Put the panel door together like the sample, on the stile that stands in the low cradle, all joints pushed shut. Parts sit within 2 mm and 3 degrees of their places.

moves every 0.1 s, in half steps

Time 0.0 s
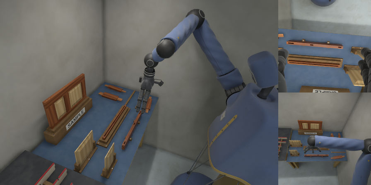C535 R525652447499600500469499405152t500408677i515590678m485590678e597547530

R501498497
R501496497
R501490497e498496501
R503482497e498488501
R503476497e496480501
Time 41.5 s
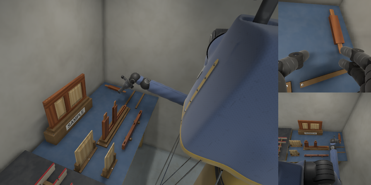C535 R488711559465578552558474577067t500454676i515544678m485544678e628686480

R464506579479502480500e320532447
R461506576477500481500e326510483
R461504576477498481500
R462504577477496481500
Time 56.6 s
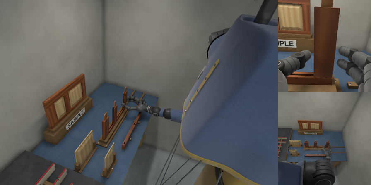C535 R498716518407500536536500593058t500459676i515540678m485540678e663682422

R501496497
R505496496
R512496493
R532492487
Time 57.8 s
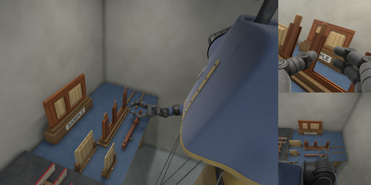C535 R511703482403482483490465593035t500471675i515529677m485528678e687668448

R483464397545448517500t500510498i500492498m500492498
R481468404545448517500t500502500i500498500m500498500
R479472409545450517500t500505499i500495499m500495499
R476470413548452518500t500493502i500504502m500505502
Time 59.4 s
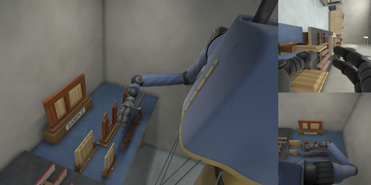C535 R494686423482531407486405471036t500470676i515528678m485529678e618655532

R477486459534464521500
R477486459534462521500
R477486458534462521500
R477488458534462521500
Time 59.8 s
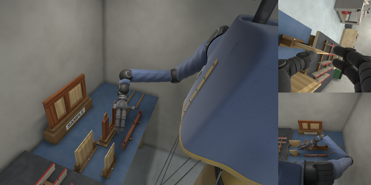C535 R489684415500551414510414450036t500470676i515528678m485529678e591654533

R478488459536460520500
R476488460537458522500
R479492463533462519500e363466481
R483494468528468517500e379448494
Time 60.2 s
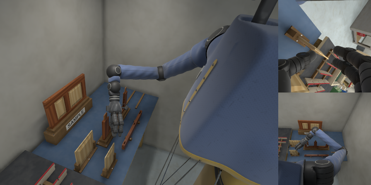C535 R485684408512570430537431438036t500470676i515528678m485529678e561649529

R487494473526470518500e384428505
R487494477526470518500e384416505
R487496477528470517500e383412499
R487498477528470517500e386410489
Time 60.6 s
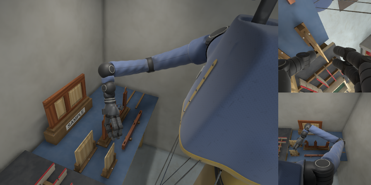C535 R482683404516582445556447436036t500470676i515528678m485529678e537633530

R486500475528468517500e384406479
R486500475529466519500e385402470
R487502477531466520500e382396458
R487504479534464521500e382390446
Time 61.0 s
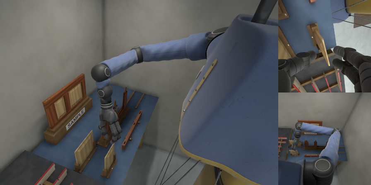C535 R479684400514593468576469444036t500470676i515528678m485529678e513613523

R490506480532464522500e389388436
R491508482531466520500e397388431
R495512487529472519500e412398429
R499512492524478516500e429408435
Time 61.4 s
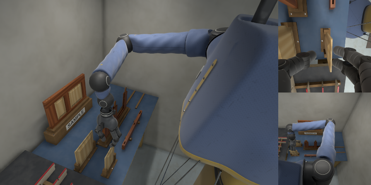C535 R476688397503600494592494461036t500470676i515528678m485529678e491590508

R500508496518484512500e452436448
R501502497e478466477
R501500497503498501500e495492493
hold
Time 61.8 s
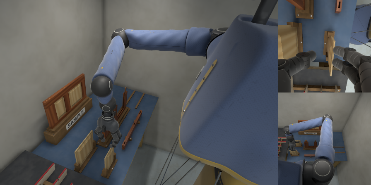C535 R476689398500600500594500466036t500470676i515528678m485529678e484581501

hold
hold
hold
R504498494
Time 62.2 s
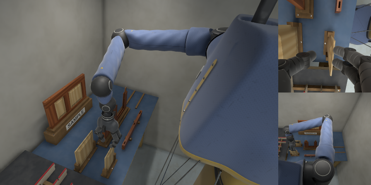C535 R476689397500600500594500466036t500470676i515528678m485529678e484581501

hold
R505500496
hold
hold
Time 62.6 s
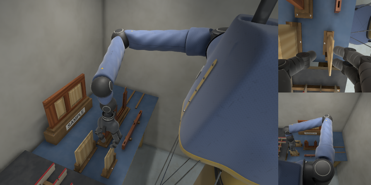C535 R477689397500600500594500466036t500470676i515528678m485529678e484582501

R507504480e487482484
R514510464t500504500i500496500m500496500e475468463
R514518460t500503499i500497499m500498499e472466455
R513524467t500509497i500492498m500493498e476468462
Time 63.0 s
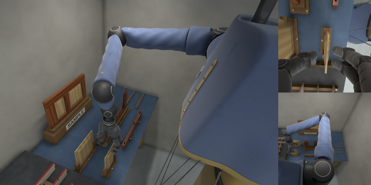C535 R479691392500600500594500466031t500473676i515526678m485527678e480577494

R510538481t500501500i500498500m500499500e483472472
R504546494t500506499i500495499m500495499e489480483
R502550499t500499502i500499501m500500501e497504493
R500546500t500502501i500497501m500497501
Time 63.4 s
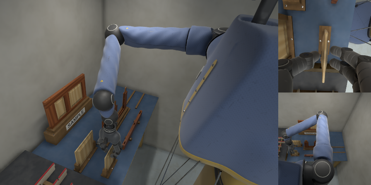C535 R479702390500600500594500466022t500477676i515521678m485523677e477573488

R501536497t500502501i500497501m500498501
R503526497t500504500i500495500m500496500
R503514497500500500500t500504500i500495500m500495500
Rt500504500i500495500
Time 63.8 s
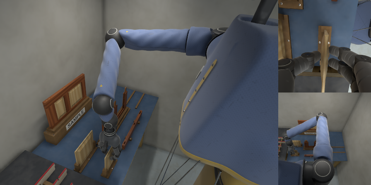C535 R480707390500600500594500466015t500481676i515517678m485519678e477578488

Rt500504500i500495500m500496500
Rt500499500i500500499m500496500
Rm500495500
Rt500506498i500494498m500497499
R499498498t500516494i500487496m500492496
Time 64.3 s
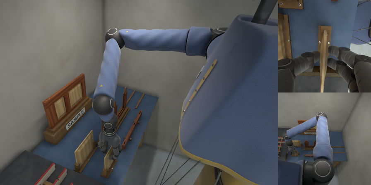C535 R480707390500600500594500466012t500480677i515515678m485515678e477578488

Rt500523490i500482494m500486494
R500496500t500522490i500482493m500485494
hold
hold
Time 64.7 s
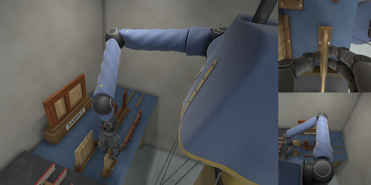C535 R479707390500600500594500466009t500483676i515514678m485515678e477578488

R501498497
R501492497i500482492
R501480497
R501458497
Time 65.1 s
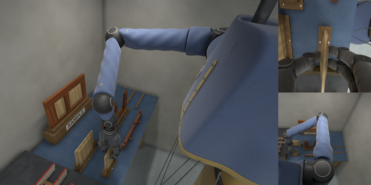C535 R479705390500600500594500466009t500483676i515514678m485515678e477577488

R499434498
R500414500
R502404506500498500500e501430519
R507406528499496498500e513426538
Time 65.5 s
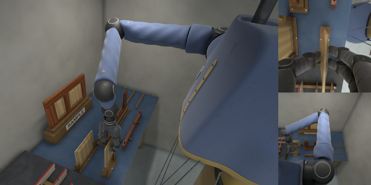C535 R479687391500600499594500466009t500483676i515514678m485515678e477566491

R509410561500494496500e531428574
R510420591500496494500
R510426606500498494500
R507432609500502494500e572438611
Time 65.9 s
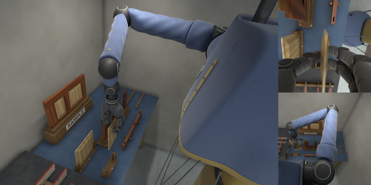C535 R481673408503600499595497469009t500483676i515514678m485515678e486552509

R502432609502504495500
R499432606503504497500
R496434605503504497500
R497434607502504499500
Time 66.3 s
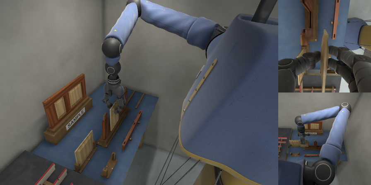C535 R481657434505600499594495466009t500483676i515514678m485515678e502539530

R495432607503502503500e595450583
R494436604502500506500e599454577
R494446593502500506500e594464568
R498464565502500506500
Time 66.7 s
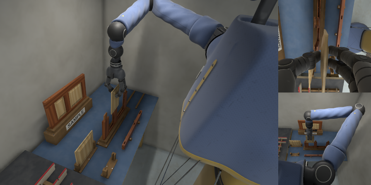C535 R480645455501600499594499465009t500483676i515514678m485515678e522530546

R498482529
hold
hold
hold
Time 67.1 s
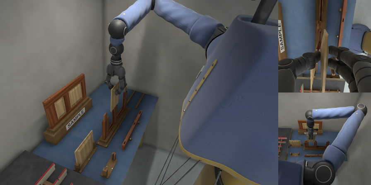C535 R479645457500600500594500465009t500483676i515514678m485515678e526529548

hold
hold
R506496498
hold
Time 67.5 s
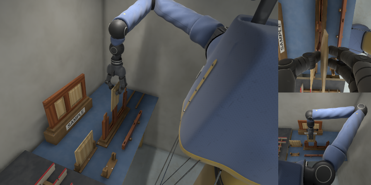C535 R480645457500600500594500465009t500483676i515514678m485515678e526529548

hold
hold
R476496499499500498500e498476494
R456498502499502498500e491446482
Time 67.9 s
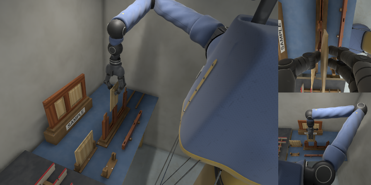C535 R477645457501600500594499465009t500483676i515514678m485515678e525527547

R460502503e490450480
R481510501e497476493
R496520500e498502501
R502528499e498518505
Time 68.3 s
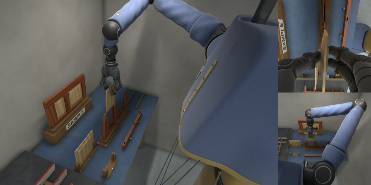C535 R472647458501600500594499465009t500483676i515514678m485515678e523520543

R502538499e493532505
R501544497e491534504
R500538496t500520491i500481492e493528503
R502528495
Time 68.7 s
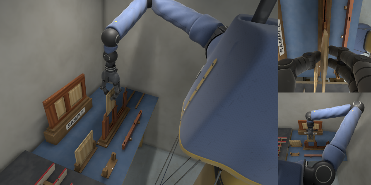C535 R472657458501600500594499465009t500483676i515514678m485515678e520526543

R502518495
R503516497e505536513
R503516497
hold
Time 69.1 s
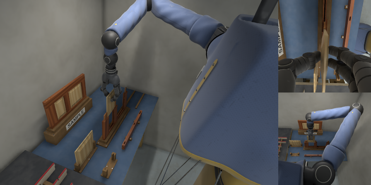C535 R473659458501600500594499465009t500483676i515514678m485515678e520531544

hold
hold
R502522495
R502542495
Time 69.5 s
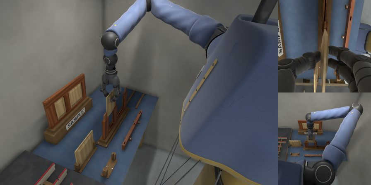C535 R472661458501600500594499465009t500483676i515514678m485515678e519531544

R503566497
R503580497498500501500e493554503
R502588495
R502586495
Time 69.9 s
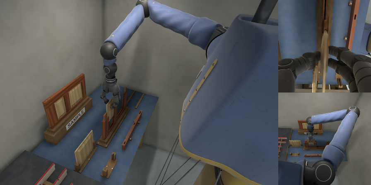C535 R472676458501600499594499465009t500483676i515514678m485515678e517541543

R504588494
R504584494
R504572494e491548495
R503558497
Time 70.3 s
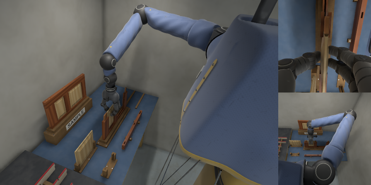C535 R472690458501600500594499465009t500483676i515514678m485515678e514551542

R502546495
R502538495
R502530495
R502528495
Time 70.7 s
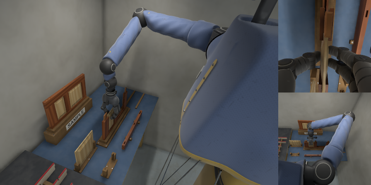C535 R472698458501600499594499465009t500483676i515514678m485515678e513556541

R502520495
hold
Rt500521490i500483493
hold
Rt500516493i500487495m500489495
R503508497t500505498i500495498m500496498
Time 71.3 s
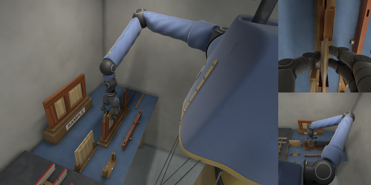C535 R472699458501600499594499465009t500483676i515514678m485515677e513557541

R503506497t500499500i500501500m500501500
Rt500498500i500502500m500502500
R501500497t500497500i500503500m500503500
R501492497t500496500i500504500m500504500
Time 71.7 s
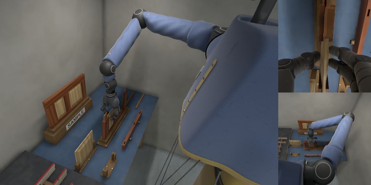C535 R472700458501600499594499465015t500480676i515517678m485518677e513558541

R501482497t500492500i500509500m500508500
R501458497t500494500
R501432497m500505500
R500408496t500496501i500505501m500505501e512438508
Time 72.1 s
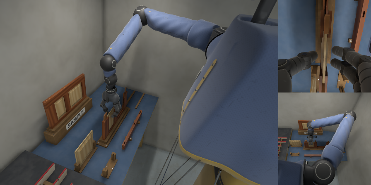C535 R473690458500600499594499465030t500473676i515525678m485525677e514553542

R503396490502498499500e507430502
R502390471501496497500i500503500e496428489
R499396449503494497500t500499500
R489420418502494499500
